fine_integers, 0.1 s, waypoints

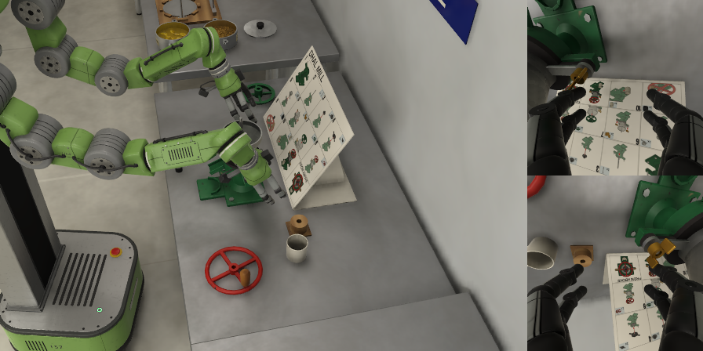R 729 -141 155, 35 37 -86, -42 88 21, 92, tips 19 -52 147, 18 56 146, -18 53 147, -18 -52 147. L 653 133 155, 49 -14 -86, -9 97 -21, 86, tips 18 53 147, 18 -50 147, -18 -53 147, -18 53 147. Base. Camera 761 -1246 1290, -3 70 -71, 100 5 1
72935,-14132,15488,-5182,26273,4248,9236,1873,-5243,14677,1842,5593,14620,-1842,5280,14688,-1842,-5239,14682,65263,13330,15537,-1838,26274,-2476,8641,1834,5255,14667,1842,-4986,14693,-1842,-5267,14687,-1842,5281,14672,0,0,0

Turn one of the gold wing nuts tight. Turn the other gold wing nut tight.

73013,-15630,15488,-5156,26254,4231,7736,1870,-5264,14675,1842,4993,14721,-1842,5313,14685,-1842,-5271,14679,64317,12279,15537,-1654,26247,-2501,9184,1835,5277,14664,1842,-5549,14682,-1842,-5296,14685,-1842,5311,14669,11,-43,-7
